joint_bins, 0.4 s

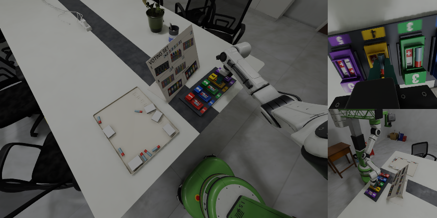R joints 100 44 -82 84 44 -91 159, 600 -463 55, 0 0 -100, -2 100 0, 12. Torso joints 509. Base. Head -42 65. Camera 487 154 658, 31 -28 -91, -67 -74 0

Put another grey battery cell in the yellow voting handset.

127 127 128 126 127 130 127 64 128 128 128 128 128 128
